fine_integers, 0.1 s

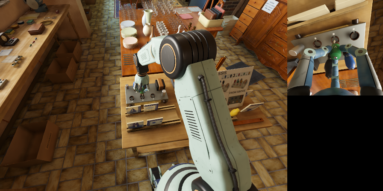R 545 139 143, 0 0 -100, 68 73 0, 24, tips 0 -19 146, 19 10 145, -17 10 146. Base. Camera 44 200 769, 58 -8 -81, -14 -99 0
54480,13904,14302,11535,29217,-1,2375,0,-1855,14610,1854,972,14505,-1742,1012,14559,0,0,0

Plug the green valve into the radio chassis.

54438,13793,13052,11841,28878,-136,851,0,-125,13829,-154,-162,13399,246,-151,13405,1,-9,0
